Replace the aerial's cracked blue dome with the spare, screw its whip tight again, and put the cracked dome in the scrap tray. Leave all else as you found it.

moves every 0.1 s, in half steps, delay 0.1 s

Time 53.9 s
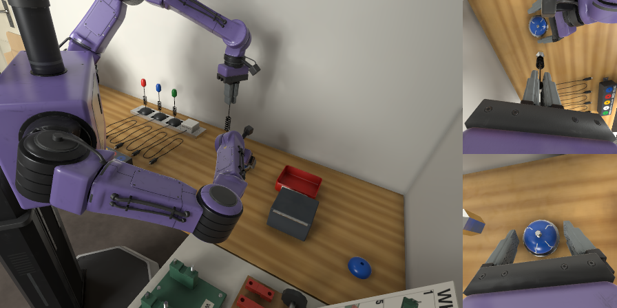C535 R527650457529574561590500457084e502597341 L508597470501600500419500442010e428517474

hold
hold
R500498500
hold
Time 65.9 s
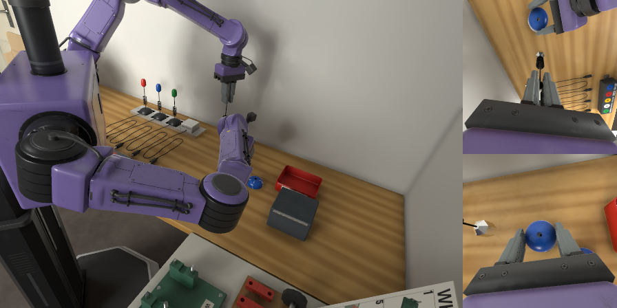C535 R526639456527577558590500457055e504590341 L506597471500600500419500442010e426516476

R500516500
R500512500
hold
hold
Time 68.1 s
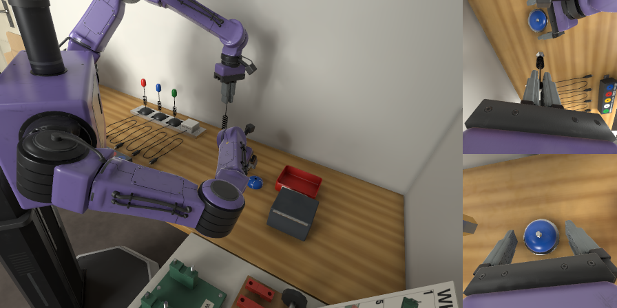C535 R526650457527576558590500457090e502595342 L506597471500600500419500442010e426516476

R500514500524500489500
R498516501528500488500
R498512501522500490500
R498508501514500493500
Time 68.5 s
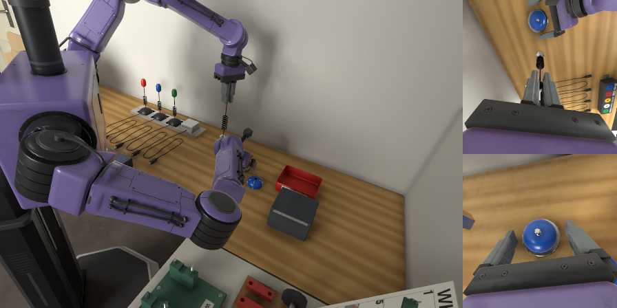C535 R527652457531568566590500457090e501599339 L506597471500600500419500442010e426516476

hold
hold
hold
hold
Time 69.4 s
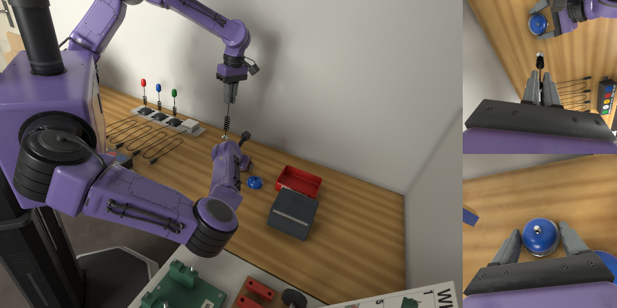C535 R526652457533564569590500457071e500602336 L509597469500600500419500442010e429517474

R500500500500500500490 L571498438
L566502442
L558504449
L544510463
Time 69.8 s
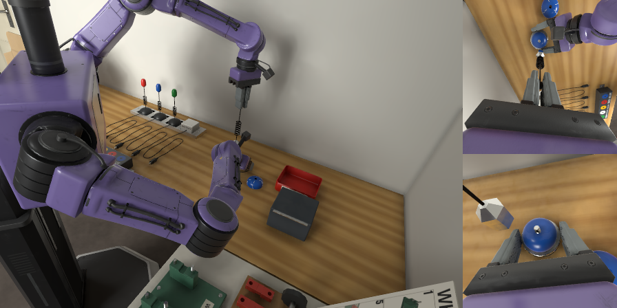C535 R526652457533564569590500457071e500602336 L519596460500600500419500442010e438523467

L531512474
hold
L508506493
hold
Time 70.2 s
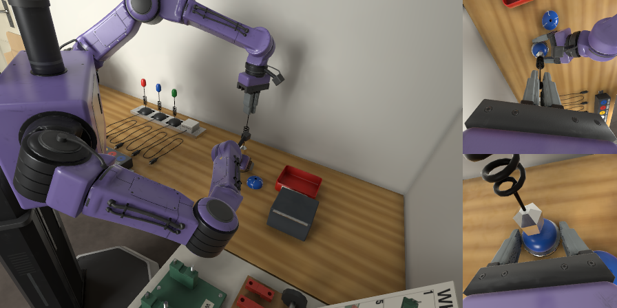C535 R526652457533564569590500457071e500602336 L525598455500600500419500442010e443527464

hold
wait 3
L498504501
L499508503
L499510503
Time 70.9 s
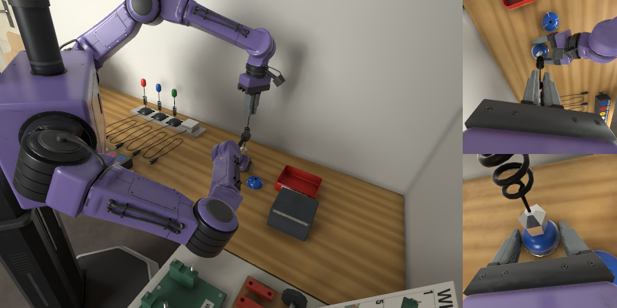C535 R526652457533564569590500457071e500602336 L526598455500600500419500442010e444528464

L499512503
L500512500e503504508
L500512500
hold
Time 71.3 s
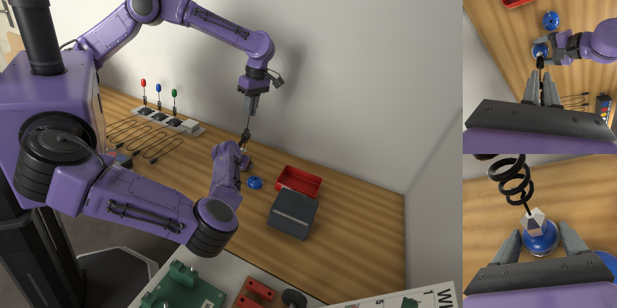C535 R526652457533564569590500457071e500602336 L526600455500600500419500442010e444528464

hold
hold
hold
L499504498
L499506498
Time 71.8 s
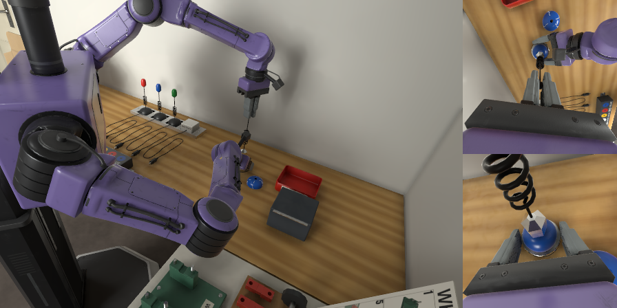C535 R526652457533564569590500457071e500602336 L526601455500600500419500442010e444528465

L499508498
L499508498500508500500
L498506501500548500500
L498504501500596500500
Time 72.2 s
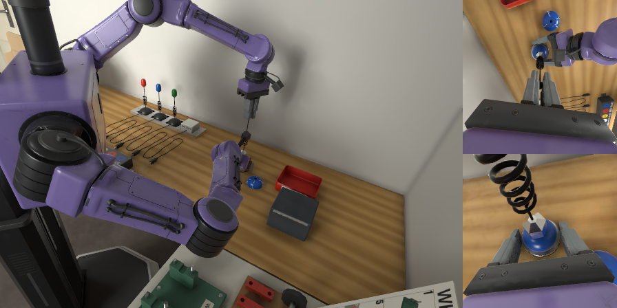C535 R526652457533564569590500457071e500602336 L526602455500600500416500446010e444529465

L500502500500634500500e505518543
L500502500500654500500
L500502500500662500500
L500502500500664500500e507530550
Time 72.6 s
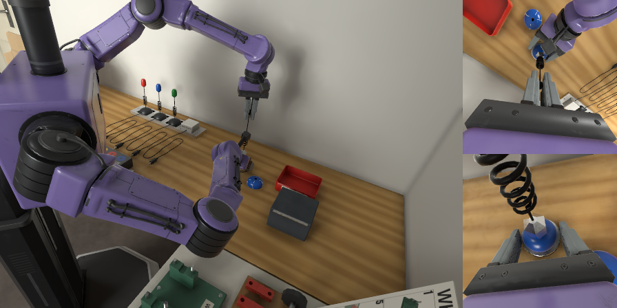C535 R526652457533564569590500457071e500602336 L526602455500600500400500506010e445530470

L500502500501666502500
L500502500501666502500
L500502500501666502500e507538544
L498502501498666501500
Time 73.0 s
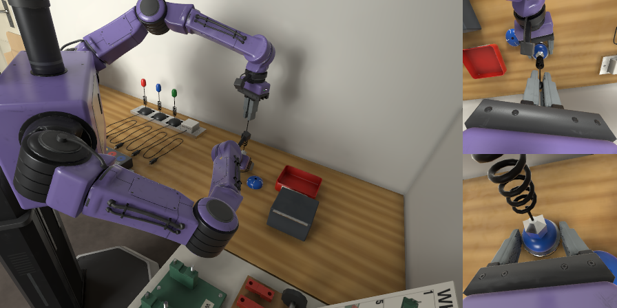C535 R526652457533564569590500457071e500602336 L526603455500600501450500587010e446536478

L498502501498666501500
L498502501498666501500
L500502500500666500500e508542533
L500502500500666500500
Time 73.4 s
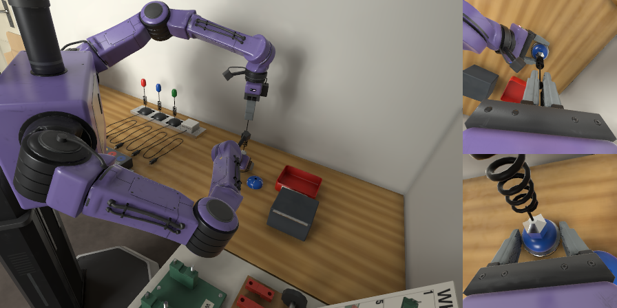C535 R526652457533565569590500457071e500602336 L526603455500600500524500597010e447540482

L500502500500666500500
L498502501500664500500e509546526
L498502501500664500500
L498502501500664500500
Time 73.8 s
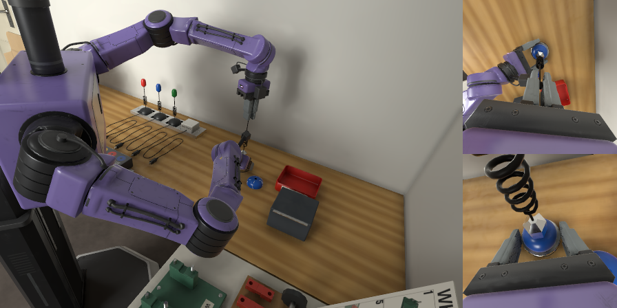C535 R526652457533564569590500457071e500602336 L526603455500600500590500544010e448546486

L501502502500666500500e509548518
L500502500500666500500
L501502502500666500500e509552514
L500502500500666500500
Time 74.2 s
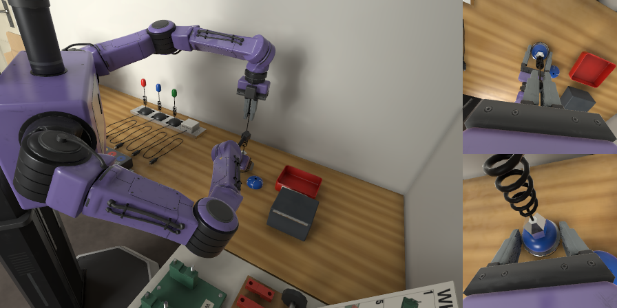C535 R526652457533564569590500457071e500602336 L526603455500600500591500459010e449553489

L500502500500666500500
L500502500500666500500e510548505
L500502500500666500500
L500502500500666500500
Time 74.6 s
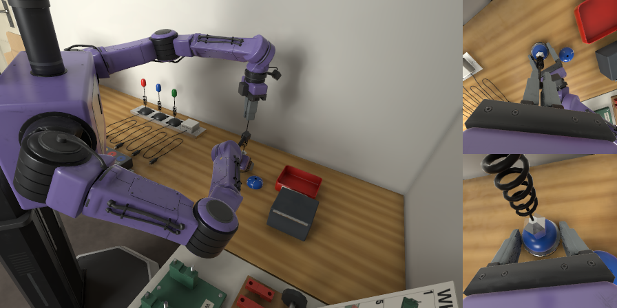C535 R526652457533564569590500457071e500602336 L526603455500600500527500404010e451560491

L500502500498666501500e508550499
L500502500498666501500
L500502500498666501500e512552492
L500502500500656500500
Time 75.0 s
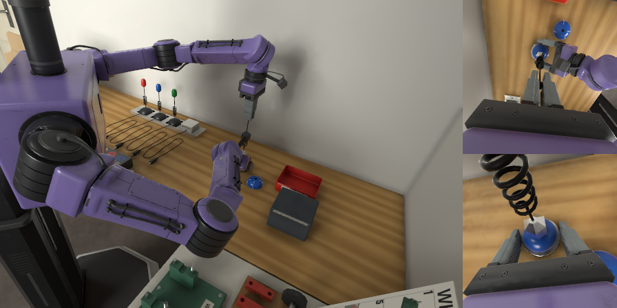C535 R526652457533564569590500457071e500602336 L526603455500600500443500418010e452567491

L500502500500616500500
L500502500500570500500
hold
hold
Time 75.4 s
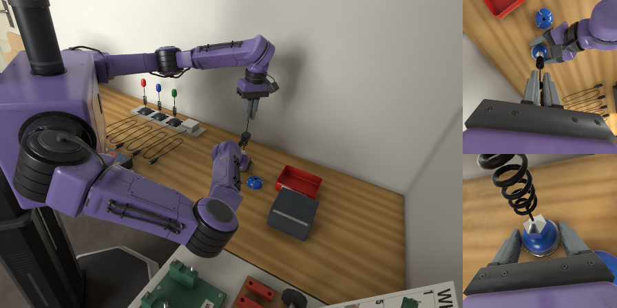C535 R526652457533564569590500457071e500602336 L526603455500600500407500464010e453572490

hold
hold
L500502500500450500510e499490503
L500502500500402500509
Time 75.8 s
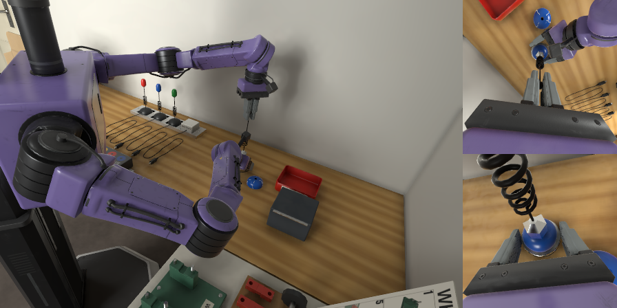C535 R526652457533564569590500457071e500602336 L526603455500600500407500464019e453572490

L500502500500360500500e491466510
L500500500500344500500
L500500500500338500500e491458505
L500500500500336500500
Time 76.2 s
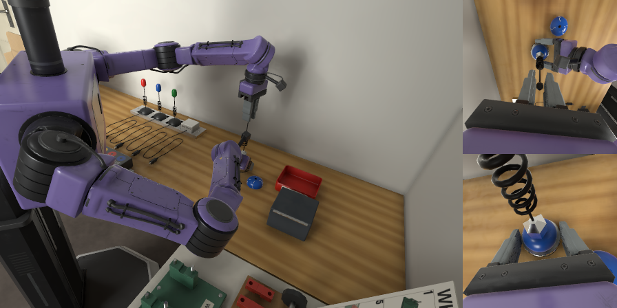C535 R526652457533564569590500457071e500602336 L525603455500600500448500414019e452568490

L500500500500334500500e492458501
L500500500500334500500
L500500500500334500500
L501500502500334500500e489458498
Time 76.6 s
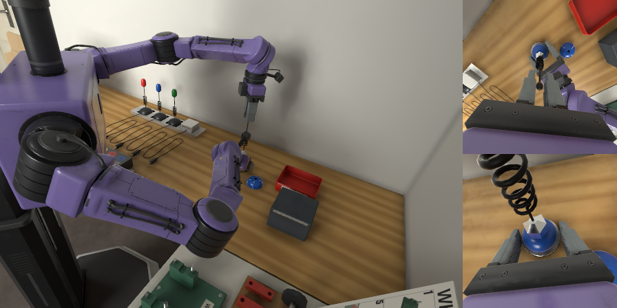C535 R526652457533564569590500457071e500602336 L526603455500600500532500405019e451561491

L500498500500334500500
L500500500500334500500
L500500500500334500500e490460491
L501500502500334500500
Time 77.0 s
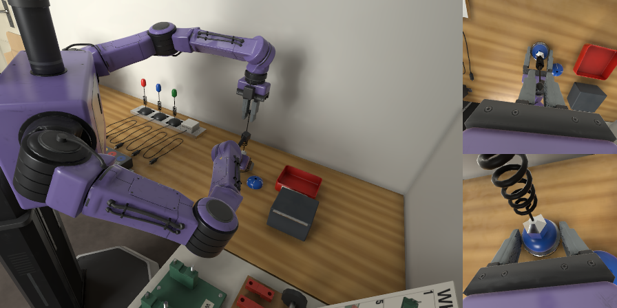C535 R526652457533564569590500457071e500602336 L526603455500600500597500475019e449553489

L501500502500336500500
L501500502500336500500e491458482
L500500500500336500500
L498500501500334500500e492460477
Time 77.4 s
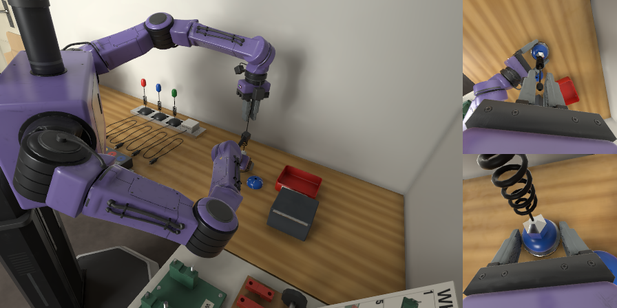C535 R526652457533564569590500457071e500602336 L526604455500600500582500558019e448546487

L501500502500334500500
L501500502500334500500e492462473
L501500502500334500500
L501498502500334500500
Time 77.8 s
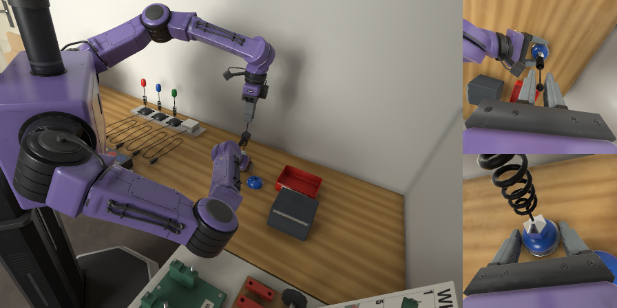C535 R526652457533564569590500457071e500602336 L526604455500600500518500598019e447542483

L500500500500334500500e493466464
L500498500500334500500
L501500502500334500500
L501500502500336500500e493470458
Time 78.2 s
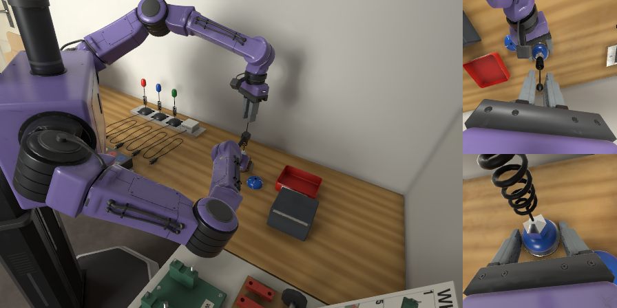C535 R526652457533564569590500457071e500602336 L525604455500600500436500577019e446536478

L500500500500336500500
L500500500500336500500
L500500500500334500500e494478453
L501500502500342500500
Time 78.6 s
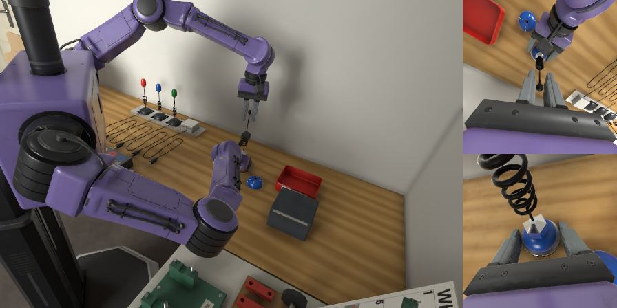C535 R526652457533564569590500457071e500602336 L525604455500600500400500501019e445531471

L501500502500382500500
hold
hold
hold
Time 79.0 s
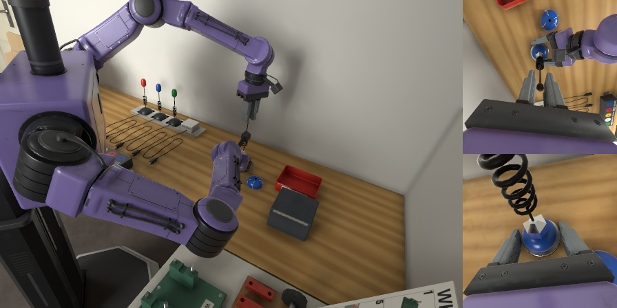C535 R526652457533564569590500457071e500602336 L526604455500600500418500443019e445529465

hold
hold
L500500500500548500481
L500500500500596500500e501510532
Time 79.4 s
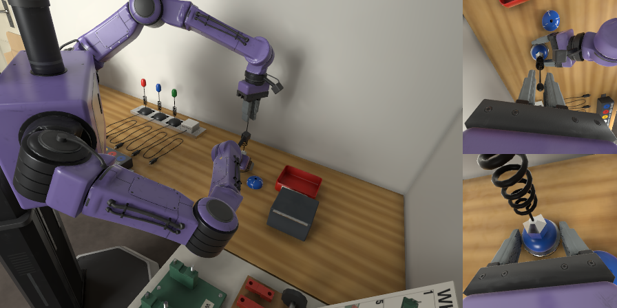C535 R526652457533564569590500457071e500602336 L526604455500600500418500442019e445529465

L500500500500638500500
L500500500500656500500
L500500500500662500500e504526552
L500500500500664500500
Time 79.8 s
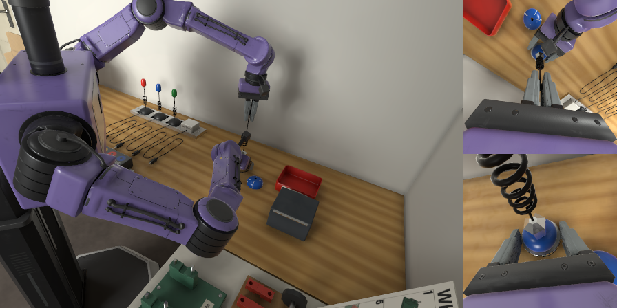C535 R526652457533564569590500457071e500602336 L526604455500600500400500507010e445531470

L500500500500666500500
L500500500498666501500
L500500500498666501500e505536545
L498500501498666501500
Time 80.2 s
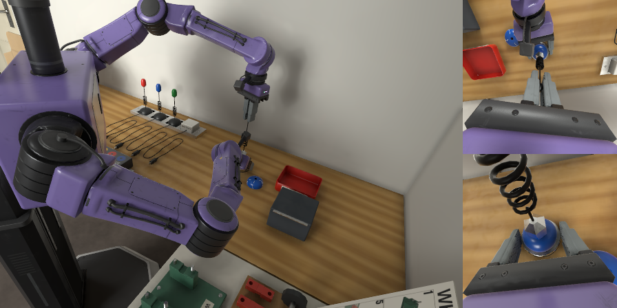C535 R526652457533565569590500457071e500602336 L526604455500600500450500587010e446536478

L498500501498664501500
L498500501500664500500e507540538
L500500500500666500500
L500500500500666500500
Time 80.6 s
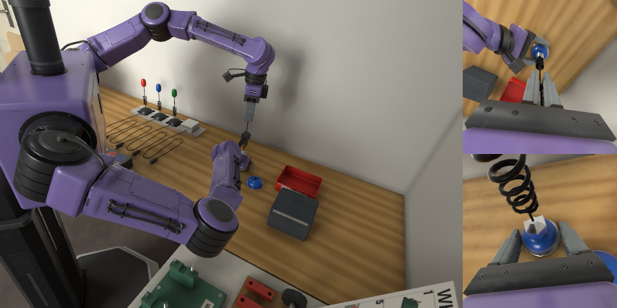C535 R526652457533564569590500457071e500602336 L526604455500600500524500597010e447540483

L500500500500666500500e508544527
L500500500500664500500
L500500500500664500500
L500500500498664501500e507546521
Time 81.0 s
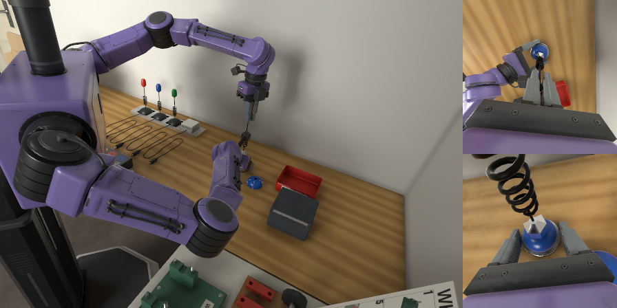C535 R526652457533564569590500457071e500602336 L526604455500600501590500544010e448547487

L498500501498666501500
L498500501500666500500e507550519
L498500501500666500500
L500500500500666500500
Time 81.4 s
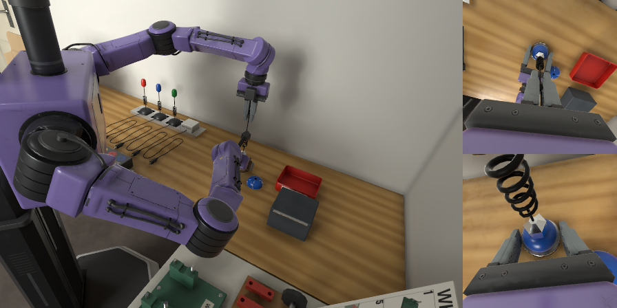C535 R526652457533564569590500457071e500602336 L526604455500600500591500459010e449553490

L500500500500666500500e507548508
L500500500498666501500
L500500500498666501500
L500500500498664501500e510548499
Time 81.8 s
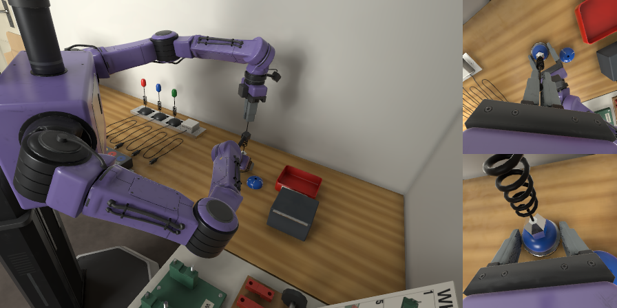C535 R526652457533564569590500457071e500602336 L526604455500600500527500404010e451560491

L500500500500664500500
L500500500500666500500
L500500500500666500500e510548492
L500500500500658500500
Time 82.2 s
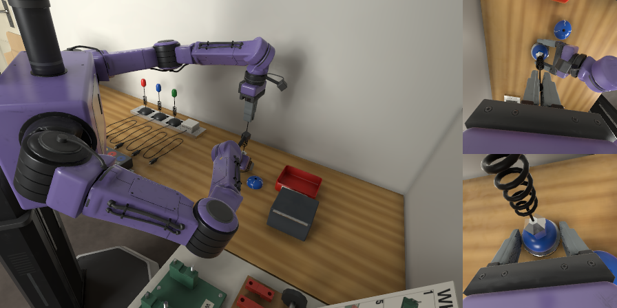C535 R526652457533564569590500457071e500602336 L526604455500600501435500424010e452569490

L500500500498616501500
L500500500498568501500
L499500498498530501500
hold
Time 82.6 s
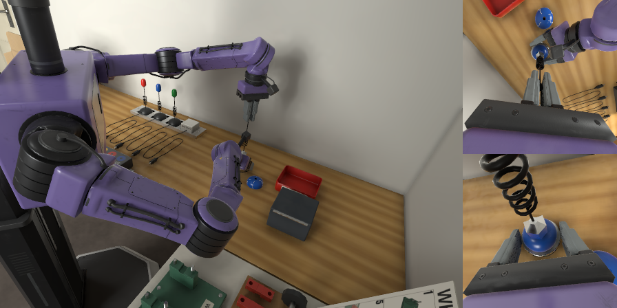C535 R526652457533564569590500457071e500602336 L526604455500600500407500464010e453573490

hold
hold
L500500500500452500510
L500500500500404500509e496476506
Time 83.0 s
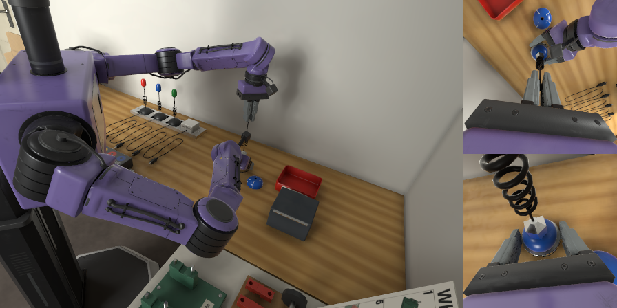C535 R526652457533564569590500457071e500602336 L526604455500600500406500466010e453573489

L498500501500362500500
L498500501500344500500e494462506
L499498503500336500500
L501498502500334500500
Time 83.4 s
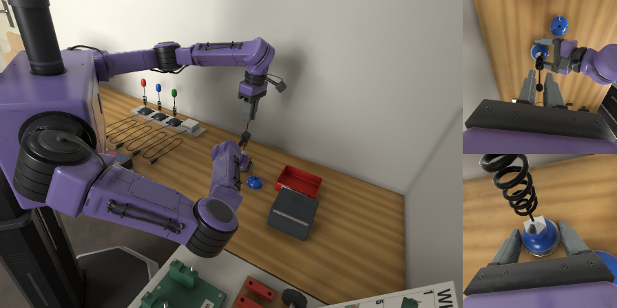C535 R526652457533564569590500457071e500602336 L525604455500600500458500409019e452567491

L501498502500334500500e489458504
L500498500500334500500
L500500500500336500500
L500500500500336500500e492454494
